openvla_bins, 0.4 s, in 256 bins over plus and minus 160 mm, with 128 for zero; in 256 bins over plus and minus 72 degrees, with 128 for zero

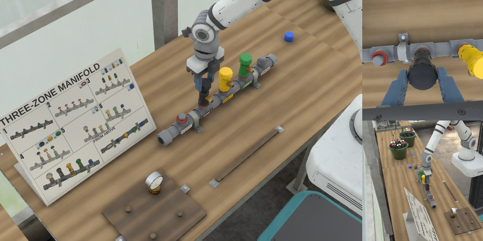R 72 -117 1434, 1 61 79, 73 -54 41, 42. Base. Camera 1228, 0 -61 -79

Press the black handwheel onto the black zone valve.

128 132 133 128 128 128 74 128 128 128
